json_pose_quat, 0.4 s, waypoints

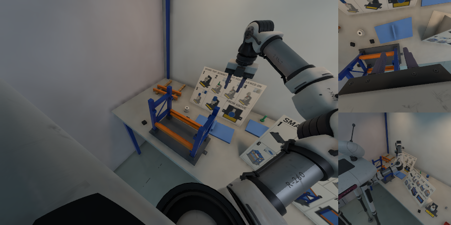R 799 27 332, 0 0 -100, -4 -100 0, 45. Base. Head 32 46. Camera 239 42 642, 59 36 -72, 52 -85 0
{"arm": {"position": [0.799, 0.027, 0.332], "rotation": [0.001, 1.000, -0.021, -0.001], "gripper": 0.045}, "base": [0.000, 0.000, 0.000], "head": [0.551, 0.800]}

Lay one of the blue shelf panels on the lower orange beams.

{"arm": {"position": [0.799, 0.027, 0.178]}}
